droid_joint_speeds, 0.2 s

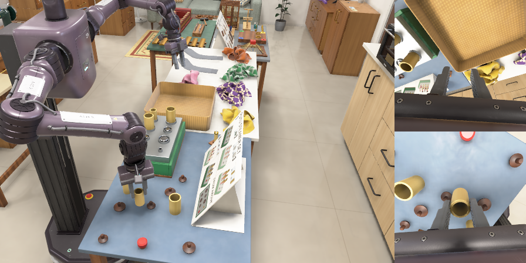R joints 97 82 -119 114 -68 -8 8, 362 -384 130, 1 0 -100, -93 -36 -1, 33. L joints 122 70 -117 110 -74 12 90, 482 306 307, 20 -17 -96, 66 76 0, 36. Torso joints 799. Base. Camera 537 -1143 937, 2 81 -58, 100 -1 3

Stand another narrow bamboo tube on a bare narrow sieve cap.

[0.15, -0.28, 0.30, 0.35, -0.42, 0.13, 0.67, 0.79, 0.00, -0.01, 0.00, -0.01, 0.00, 0.00, 0.00, 0.67, 0.000, 0.000, 0.000, 0.00]
